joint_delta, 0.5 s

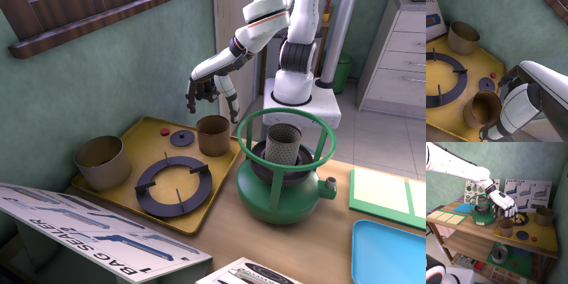R joints 17 -3 115 -64 84 78, 444 -260 137, 0 0 -100, -26 -97 0, 80, tips 21 -2 177, 21 136 178, 9 62 106, -14 57 94, -30 56 84. Torso joints 395. Base. Camera 1012 -121 527, -73 -19 -65, -19 98 -6

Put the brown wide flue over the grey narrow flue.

R501512513503475526499t500500500i500500500m500500500r500500500l500500500 B500500500
